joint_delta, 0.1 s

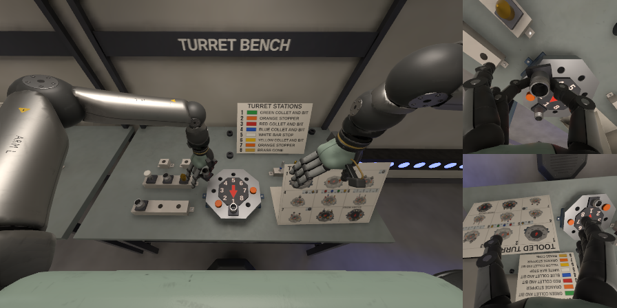R joints 141 56 -123 138 -78 25 77, 373 -264 354, 0 0 -100, 0 100 0, 126, tips 0 -75 145, 23 74 147, 0 74 147, -23 74 147. L joints 99 24 -115 100 -68 5 -66, 512 114 168, -1 1 -100, 64 -77 -1, 26, tips 0 23 144, 23 -78 145, 0 -21 146, -23 -78 145. Torso joints 849. Base. Head 0 50. Camera 133 -1 751, 64 0 -77, 0 -100 0

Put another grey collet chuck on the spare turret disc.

R501501501502500500501500i500500500m500500500r500500500 L484426500421514514432485t500467484i500500500m500547470r500500500 B500500500 E500500
